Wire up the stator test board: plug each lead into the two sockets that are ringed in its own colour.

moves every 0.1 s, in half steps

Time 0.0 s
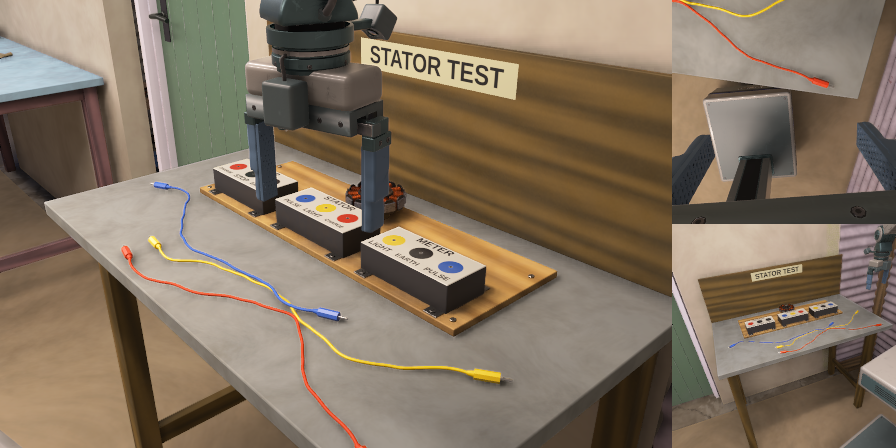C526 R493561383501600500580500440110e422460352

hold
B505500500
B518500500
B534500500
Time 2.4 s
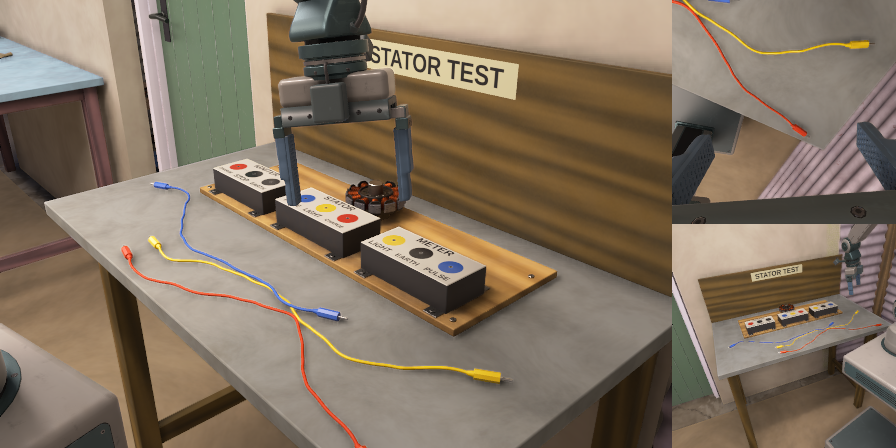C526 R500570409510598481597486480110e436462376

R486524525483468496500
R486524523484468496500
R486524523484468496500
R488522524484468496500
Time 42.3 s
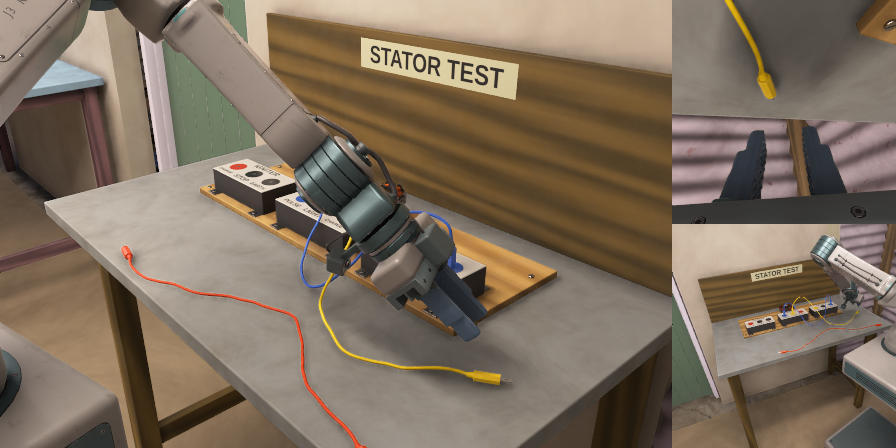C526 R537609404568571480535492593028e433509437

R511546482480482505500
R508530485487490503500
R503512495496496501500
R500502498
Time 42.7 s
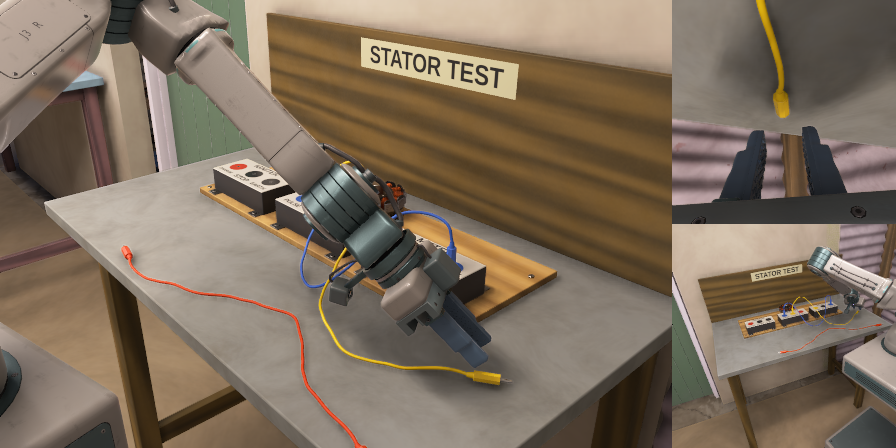C526 R538614402568571479529500596028e434519441

hold
hold
R502504500
R502508499
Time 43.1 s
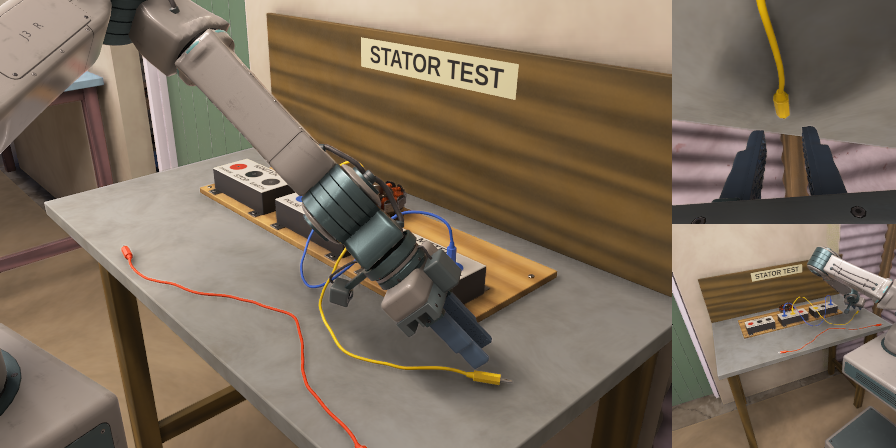C526 R538615402568571479529500596028e435519441

R505516497
R507522498
R507524498
R507524498
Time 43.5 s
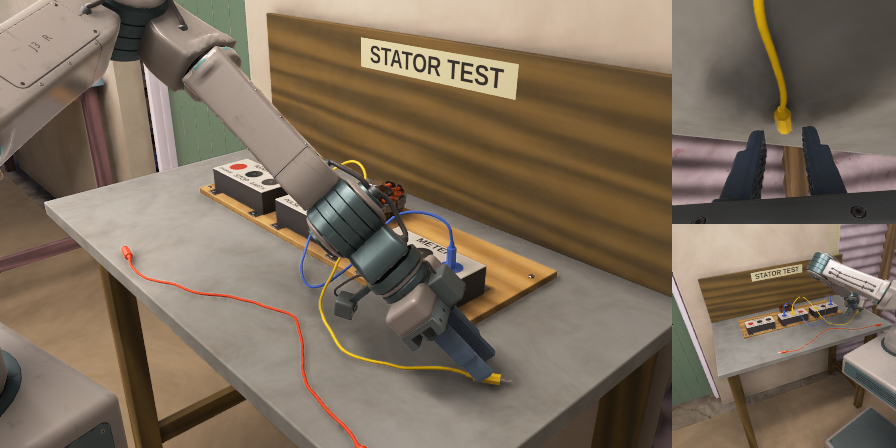C526 R539619401568571479529500596028e436524442

R504520499
R500514500
R500506500
hold
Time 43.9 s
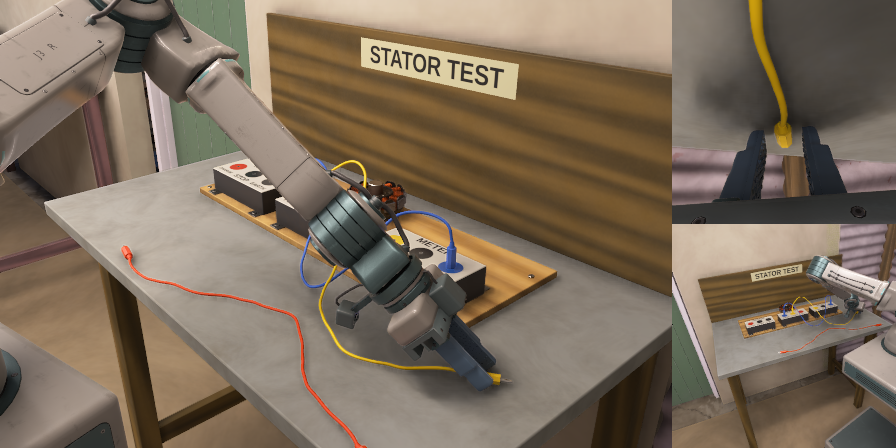C526 R540622401568571479529500596028e437527443

hold
R500500500500500500473
hold
hold
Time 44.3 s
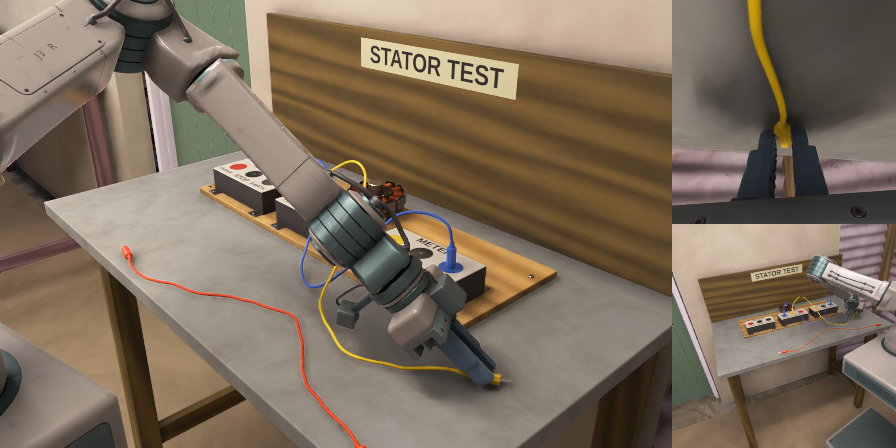C526 R540622401568571479529500596012e437527443

hold
hold
R500496502502502500500
R500492502508504500500
R497484503515508499500
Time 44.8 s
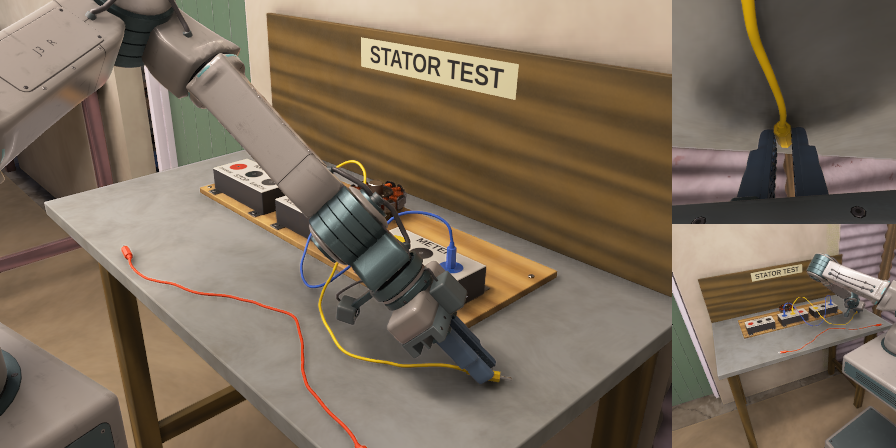C526 R540621402567571481531496595012e437525442

R496476507520512501500
R495470511527516500500
R495466511531518501500
R495464511533518502500
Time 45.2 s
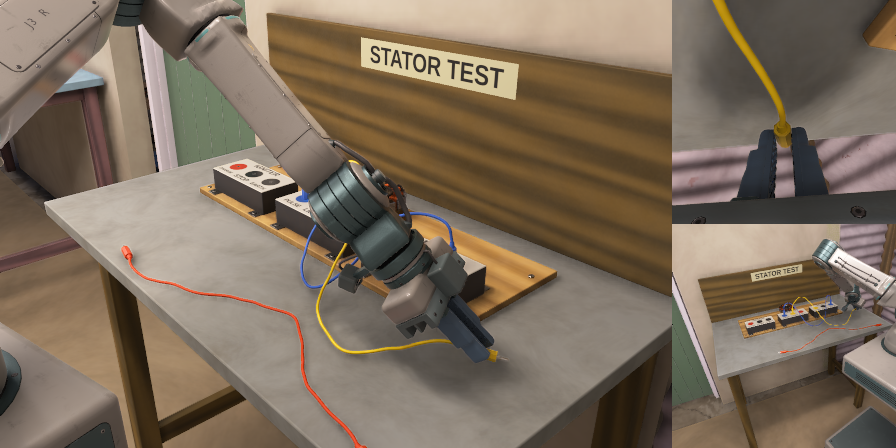C526 R539614404565575488542478588012e440513437

R495466513533518502500
R492468515533520502500
R487470518533520502500
R485470519532518504500
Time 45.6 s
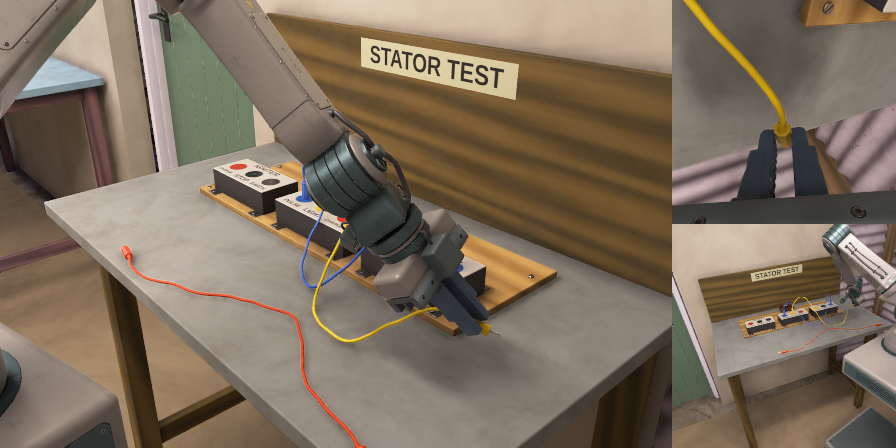C526 R537607407563577497554458573012e442499428

R482472522532518504500
R482472522532518504500
R480472524532518506500
R480472524533518506500
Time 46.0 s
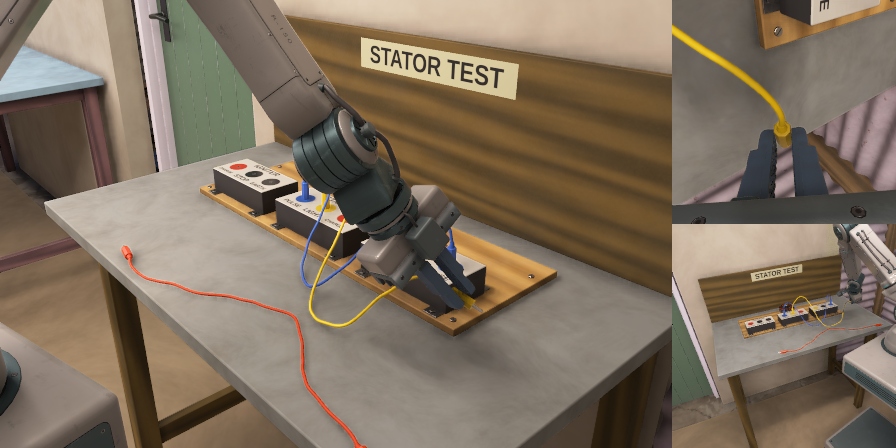C526 R533601412561579507564445553012e442488418

R480470524533518506500
R477470525532518506500
R477468527532516506500
R477468527532516506500
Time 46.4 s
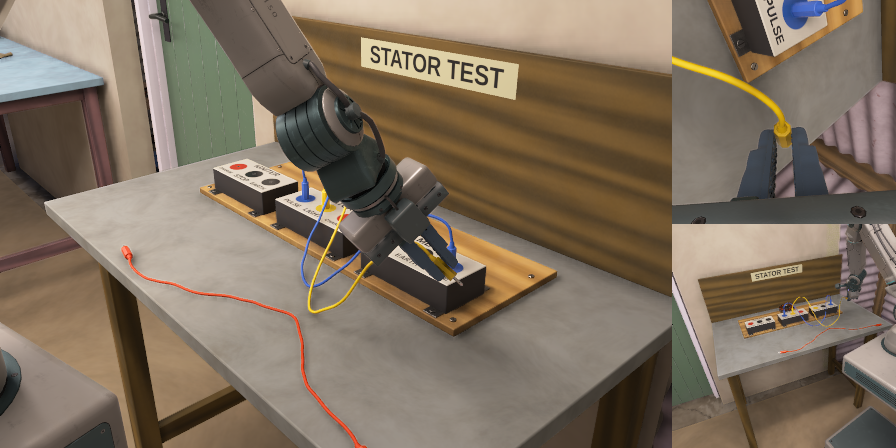C526 R528594417560578518572438530012e441479408

R479468528533518508500
R477470534533518510500
R478476538531518510500
R478484546531516510500
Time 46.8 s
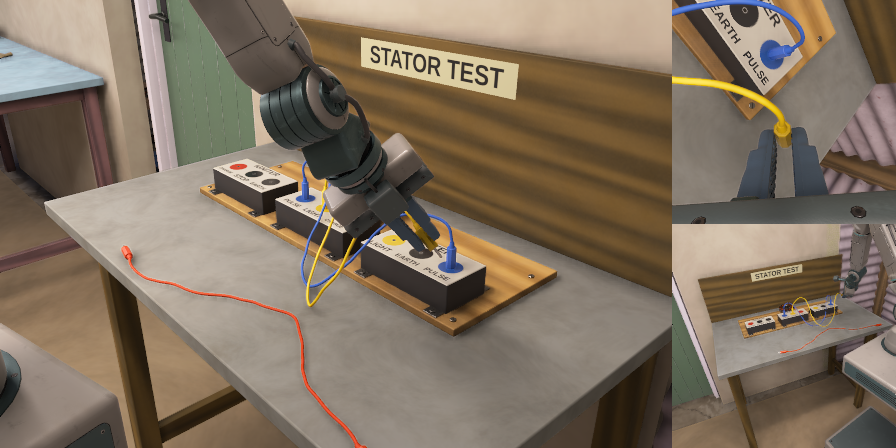C526 R523588425558576529578438505012e440472399

R477490552530516512500
R478494556530516513500
R479496559532516514500
R479498561529516515500
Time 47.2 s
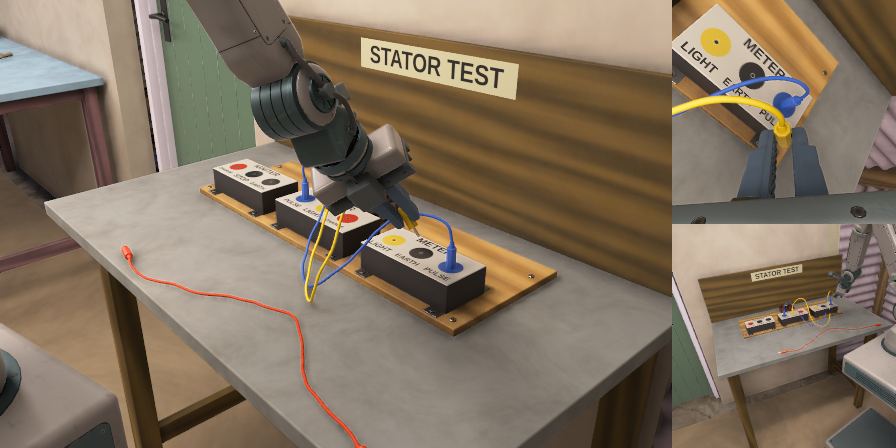C526 R519587437555574539583448482012e441471396

R479498559529518517500
R479498561529518517500
R481500559529516517500
R488508559526516519500
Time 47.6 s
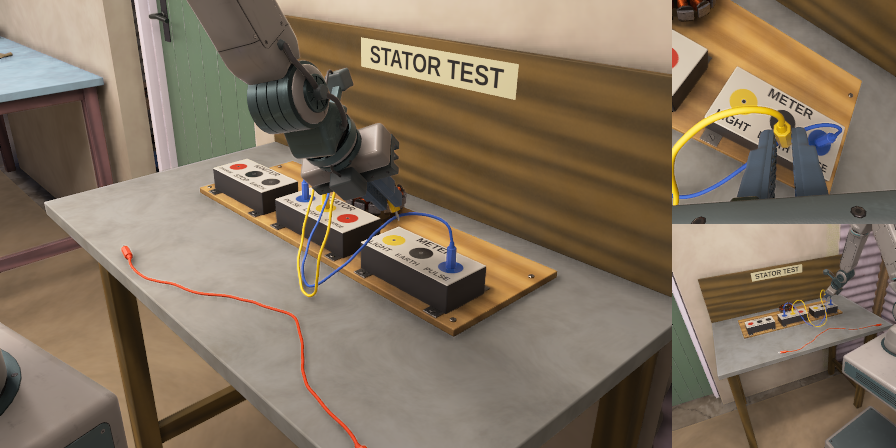C526 R515587449552572547585462464012e443472396

R496516557526518519500
R504528552524520520500
R508536549522520520500
R511540540520520519500
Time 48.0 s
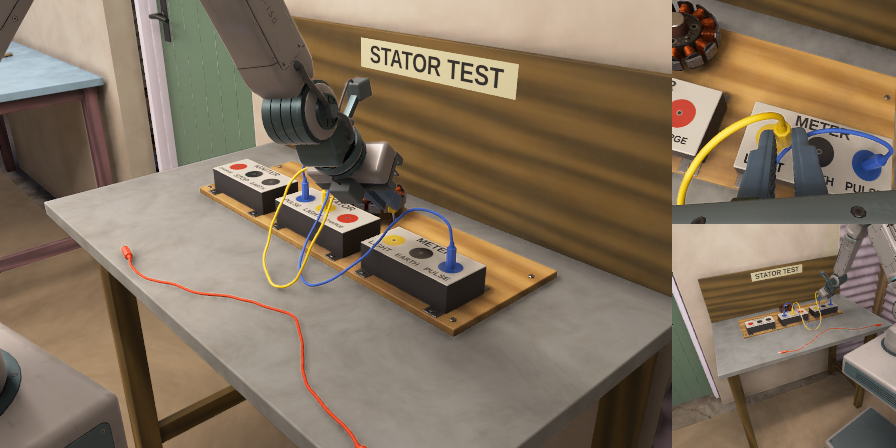C526 R516594461548570553582485445012e450477400

R509538531518520519500
R506534518514516518500
R504526509509512515500
R501514502504506507500
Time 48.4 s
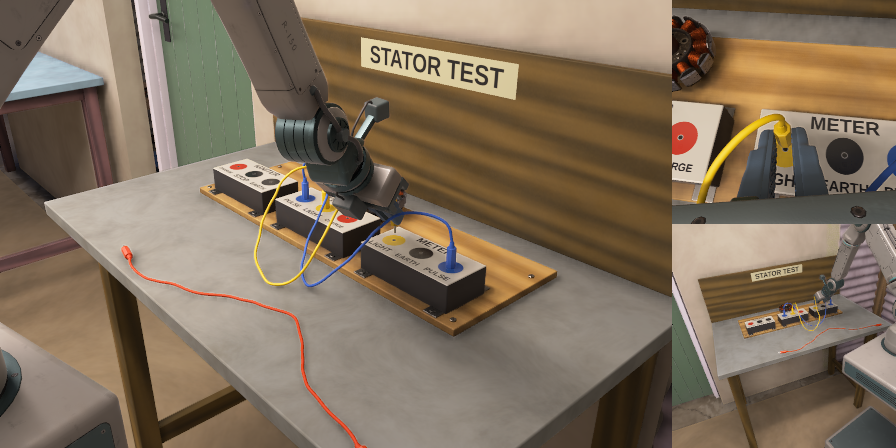C526 R517600465546571554576500435012e457483402

hold
hold
hold
hold
R500504500502502500500
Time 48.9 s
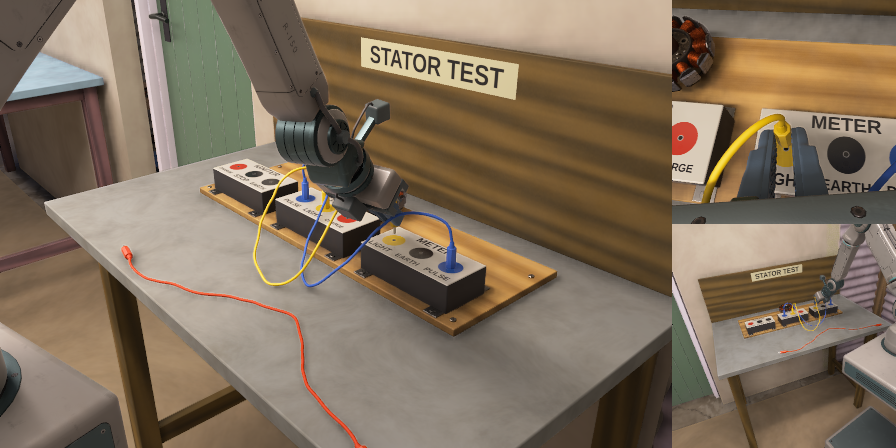C526 R517600465546571554576500435012e457484402

R499510498504504501500
R499512498
R498508500
R500508500
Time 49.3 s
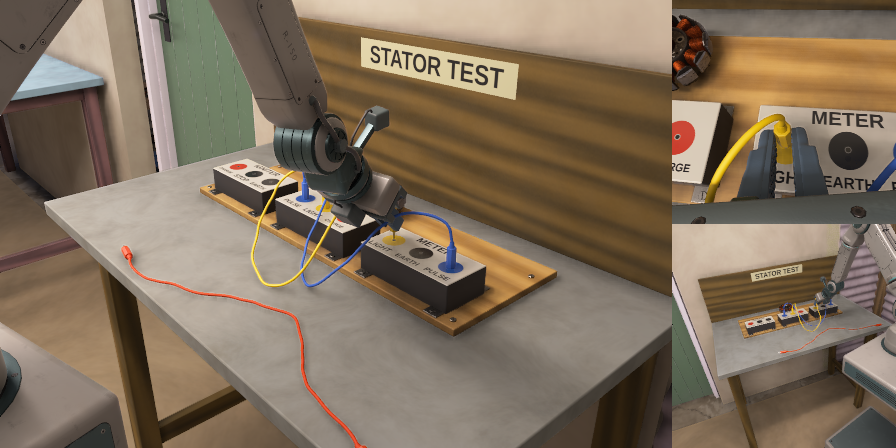C526 R517602465546570554575501434012e458485403

R500510500
R500512500
R500512500
R500522500500500502500
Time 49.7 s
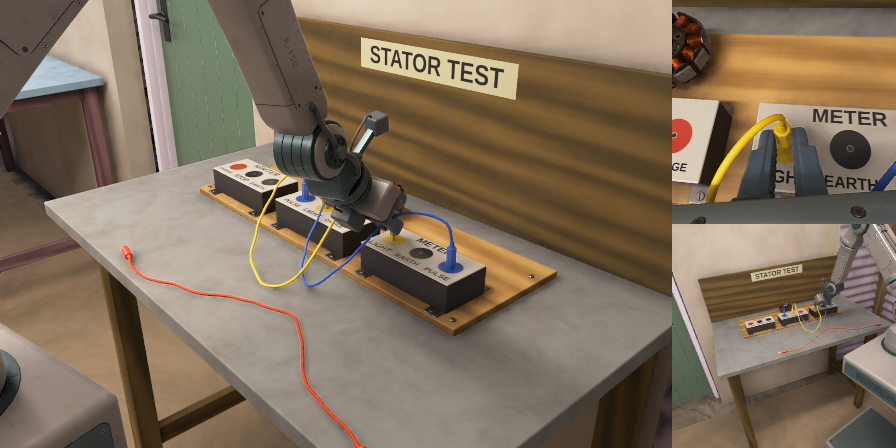C526 R517604465547569555575501434012e459486404

R500532500
R500536500
R500542500
R500540500
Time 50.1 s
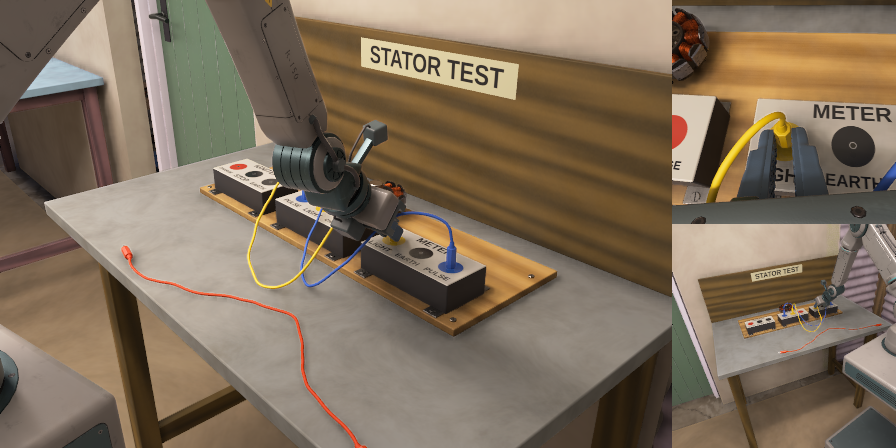C526 R517606465548567556575502434012e460489405

R498532500
R498522500
R498510500
R498504500
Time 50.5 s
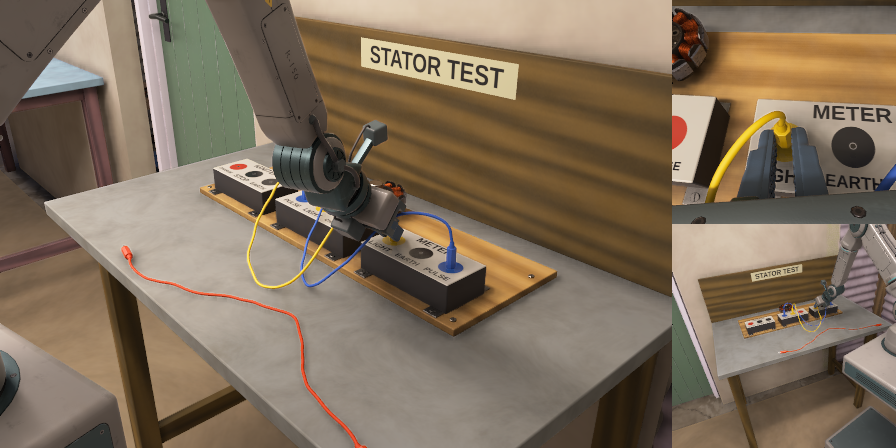C526 R517606465547568556575502434012e460488405

R498498500
hold
hold
R498498500500500500516
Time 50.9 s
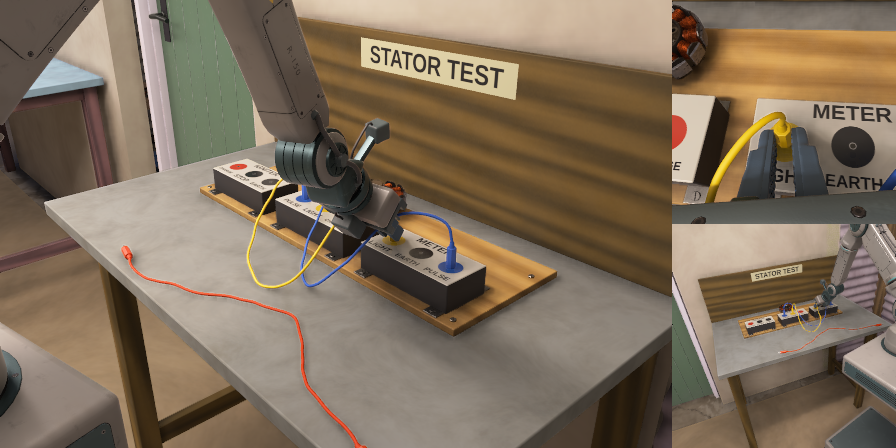C526 R517606465546570555575502434012e460488405

hold
hold
hold
R500500498
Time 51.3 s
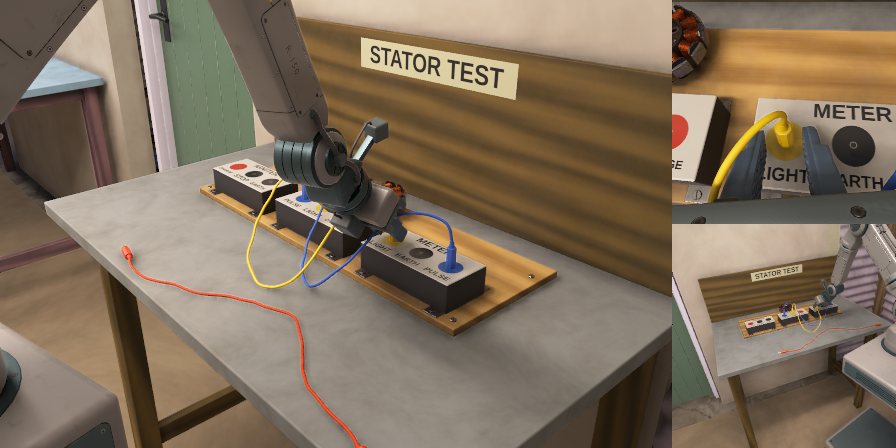C526 R517606465546570555575502434028e460487405

R497496495
R494488490501502502500
R485478484503504503500
R478468480505504503500
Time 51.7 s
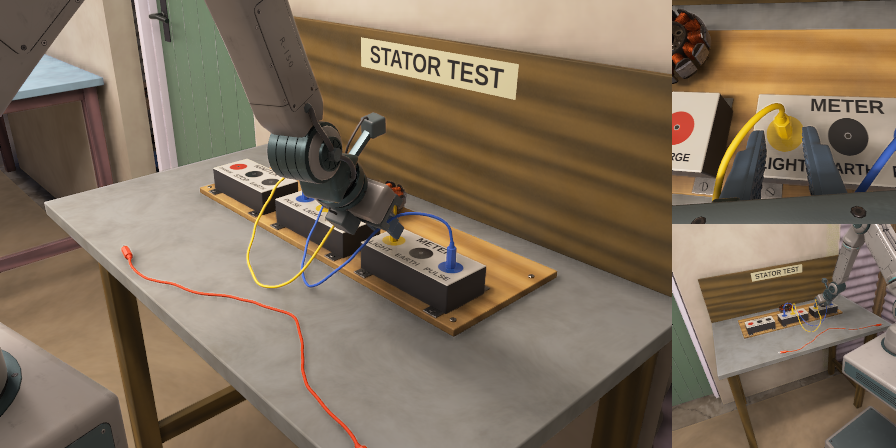C526 R515604463546570555574503433028e458485403

R467458482509508506500
R461452484514512510500
R452450494519514513500
R450448502523516516500
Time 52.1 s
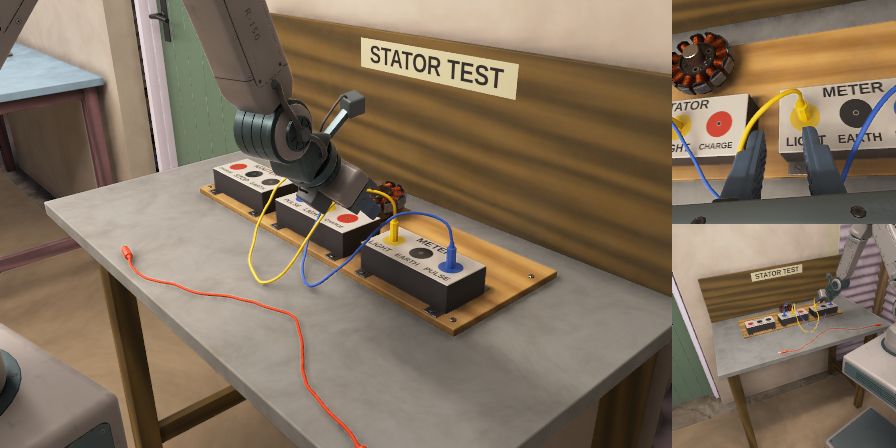C526 R506592460546566559567518428028e453477395

R447450507522518518500
R446454509522520520500
R446464511519518521500
R446478511515516524500
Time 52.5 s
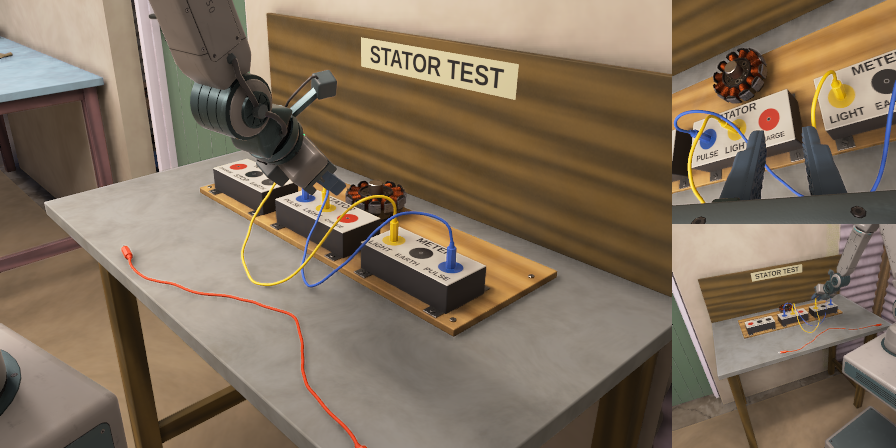C526 R494584462545564563552538424028e446470390

R446492511509516529500
R445504513504516532500
R445510513502514533500
R445512513502514533500
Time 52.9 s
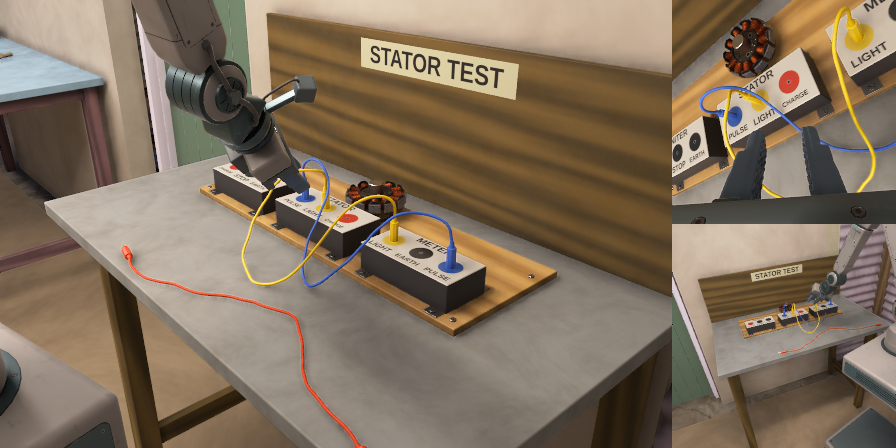C526 R482584465536571561533551421028e442468388

R447510514504514534500
R447510514504514534500
R448512512502514535500
R445512513502512535500
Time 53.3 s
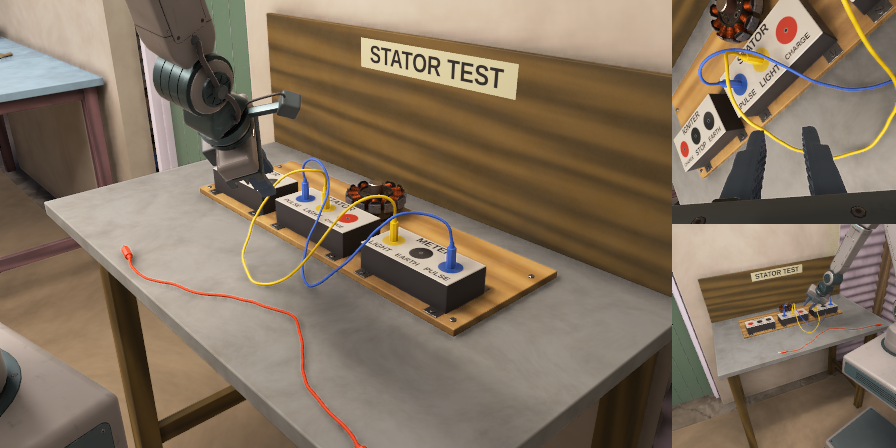C526 R472586467525576559513558420028e444468387

R443512513502512533500
R446512511502514533500
R445512513502514533500
R445512513504514534500
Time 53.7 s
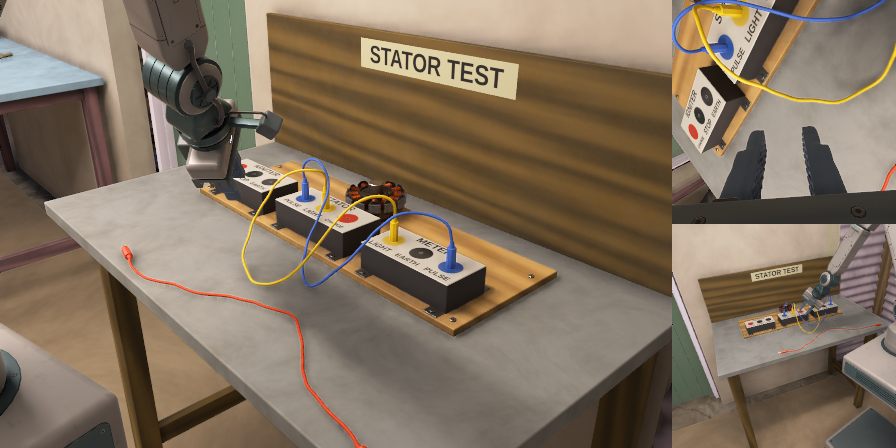C526 R459589471510580559487560421028e448470386

R445510513504514534500
R445510513502514533500
R445510513502512533500
R445512513504514536500
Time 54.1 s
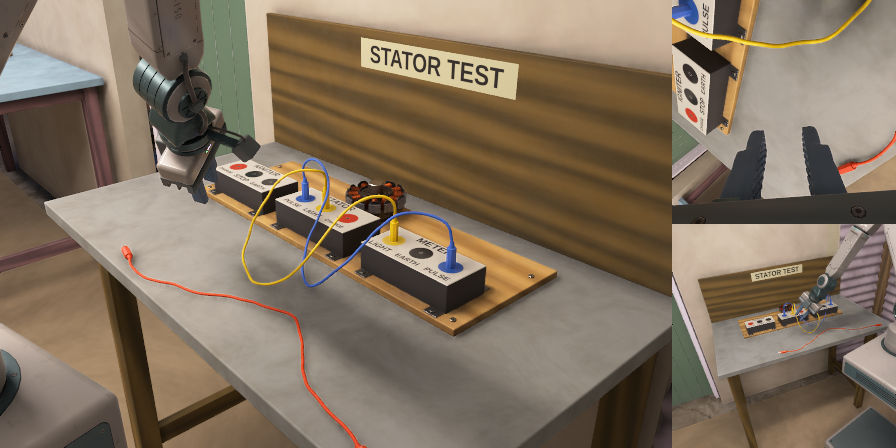C526 R447592474496579561464555425028e456474386

R445512513504514536500
R445510513502514533500
R443510513502514533500
R445510513504514534500
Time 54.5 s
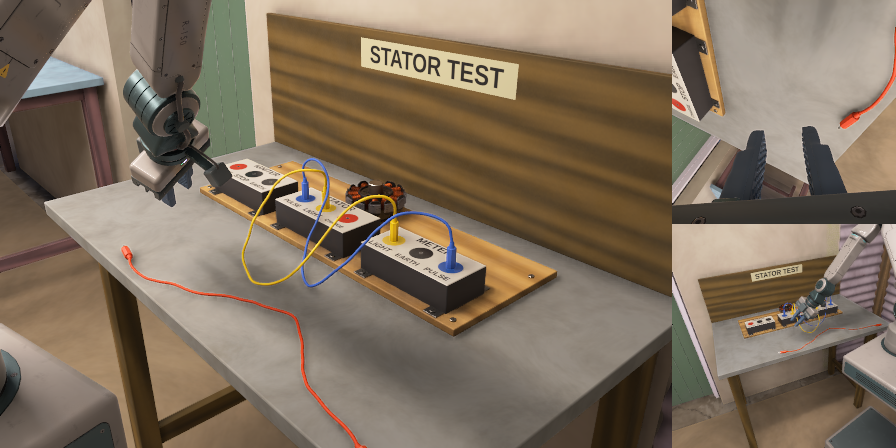C526 R435594477483575563443545431028e467482386

R445510513504514534500
R445510513502514533500
R445514513502514533500
R450520512501514531500
